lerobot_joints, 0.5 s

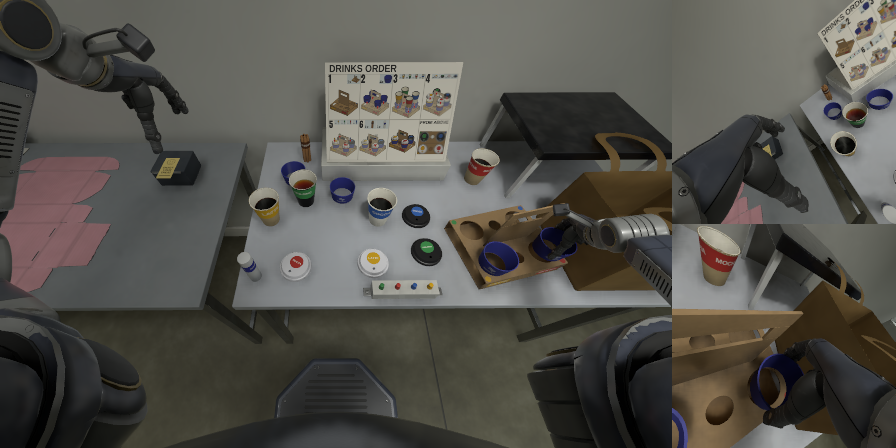R joints 88 74 -106 71 56 -38 39, 454 -603 109, 0 1 -100, 79 -61 0, 81, tips 15 -1 125, 24 95 126, 6 94 126, -10 42 56, -22 42 51. L joints 57 82 -50 95 64 -97 24, 526 313 422, 0 0 -100, -100 0 0, 96, tips 15 12 123, 23 -106 124, 6 -106 125, -10 -40 66, -21 -39 60. Torso joints 672. Base. Head 0 56. Camera 104 -1 721, 56 0 -83, 0 -100 0
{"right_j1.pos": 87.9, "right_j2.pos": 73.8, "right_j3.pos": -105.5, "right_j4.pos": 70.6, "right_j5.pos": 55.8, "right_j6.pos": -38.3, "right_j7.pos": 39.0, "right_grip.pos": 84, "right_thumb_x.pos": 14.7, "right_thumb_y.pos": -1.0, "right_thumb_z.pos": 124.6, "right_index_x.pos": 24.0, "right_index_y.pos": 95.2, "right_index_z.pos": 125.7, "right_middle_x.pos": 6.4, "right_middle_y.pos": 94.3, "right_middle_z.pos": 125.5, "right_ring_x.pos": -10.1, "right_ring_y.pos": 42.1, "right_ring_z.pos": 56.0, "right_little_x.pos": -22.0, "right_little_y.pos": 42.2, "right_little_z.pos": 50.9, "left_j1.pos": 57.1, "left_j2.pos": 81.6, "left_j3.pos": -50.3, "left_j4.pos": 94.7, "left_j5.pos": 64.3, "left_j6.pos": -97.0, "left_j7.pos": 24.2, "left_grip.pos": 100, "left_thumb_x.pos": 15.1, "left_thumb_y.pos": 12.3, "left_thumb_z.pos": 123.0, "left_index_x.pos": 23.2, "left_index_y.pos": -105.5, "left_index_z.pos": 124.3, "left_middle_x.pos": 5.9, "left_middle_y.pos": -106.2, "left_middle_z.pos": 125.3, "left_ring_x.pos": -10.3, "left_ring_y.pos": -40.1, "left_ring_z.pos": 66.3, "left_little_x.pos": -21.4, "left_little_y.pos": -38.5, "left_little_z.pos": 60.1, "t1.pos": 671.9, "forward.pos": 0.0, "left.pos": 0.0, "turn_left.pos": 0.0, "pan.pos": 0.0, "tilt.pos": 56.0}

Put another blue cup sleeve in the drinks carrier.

{"right_j1.pos": 87.8, "right_j2.pos": 72.7, "right_j3.pos": -105.7, "right_j4.pos": 70.0, "right_j5.pos": 54.7, "right_j6.pos": -37.3, "right_j7.pos": 39.3, "right_grip.pos": 68, "right_thumb_x.pos": 13.7, "right_thumb_y.pos": 10.0, "right_thumb_z.pos": 125.7, "right_index_x.pos": 22.9, "right_index_y.pos": 89.1, "right_index_z.pos": 126.5, "right_middle_x.pos": 6.3, "right_middle_y.pos": 87.2, "right_middle_z.pos": 125.4, "right_ring_x.pos": -10.1, "right_ring_y.pos": 42.7, "right_ring_z.pos": 56.0, "right_little_x.pos": -21.6, "right_little_y.pos": 42.2, "right_little_z.pos": 50.8, "left_j1.pos": 57.1, "left_j2.pos": 81.6, "left_j3.pos": -50.3, "left_j4.pos": 94.7, "left_j5.pos": 64.3, "left_j6.pos": -97.0, "left_j7.pos": 24.2, "left_grip.pos": 100, "left_thumb_x.pos": 15.1, "left_thumb_y.pos": 12.0, "left_thumb_z.pos": 123.1, "left_index_x.pos": 23.1, "left_index_y.pos": -105.7, "left_index_z.pos": 124.2, "left_middle_x.pos": 6.0, "left_middle_y.pos": -106.2, "left_middle_z.pos": 125.3, "left_ring_x.pos": -10.5, "left_ring_y.pos": -39.5, "left_ring_z.pos": 66.7, "left_little_x.pos": -21.0, "left_little_y.pos": -38.5, "left_little_z.pos": 59.9, "t1.pos": 671.9, "forward.pos": 0.1, "left.pos": 0.2, "turn_left.pos": 0.0, "pan.pos": 0.0, "tilt.pos": 56.0}
